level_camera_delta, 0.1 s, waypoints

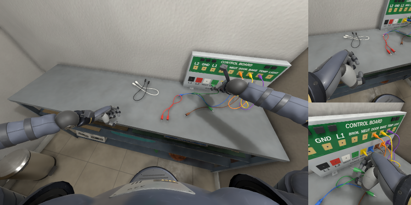R 379 460 483, -28 83 48, 86 0 51, 2, tips 18 34 107, 18 56 109, 7 45 63, -11 43 56, -22 42 51. L -194 505 280, 57 82 -8, -14 0 -99, 13, tips 17 -27 107, 17 -67 107, 7 -44 74, -10 -40 66, -22 -39 60. Base. Head -2 52. Camera 595, 0 79 62, 100 0 0

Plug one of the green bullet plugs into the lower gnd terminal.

R509503507499519499498t501516491i503485490m500500500r501500500l500500500 L500500499500500500501t500500501i501500500m500500500r500500500l500500499 B500500500
